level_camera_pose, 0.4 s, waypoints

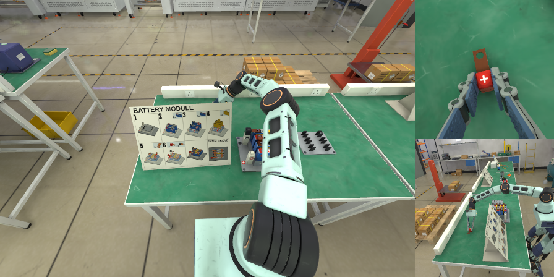R 2 655 726, -64 77 2, 3 -1 100, 23. Base. Camera 1490, 0 78 62, 100 0 0
R501664431436577502503499600023 B500500500

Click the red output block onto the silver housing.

R501626431436577503503499600013
